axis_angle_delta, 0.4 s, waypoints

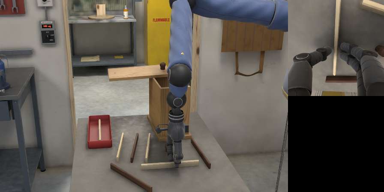R 650 167 35, -1 0 -100, 19 -98 0, 22, tips 0 -23 177, 15 21 178, -15 22 178. Base. Camera 668 1509 797, 8 -94 -34, -100 -8 -1

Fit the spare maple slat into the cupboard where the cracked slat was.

position: 0.0 0.0 -0.9; rotation: 0.48 -0.86 -0.19 0.2; gripper: 2.0; thumb: 0.0 0.2 0.0; index: 0.0 -0.2 0.0; middle: 0.0 -0.2 0.0
base: 0.0 0.0 0.0
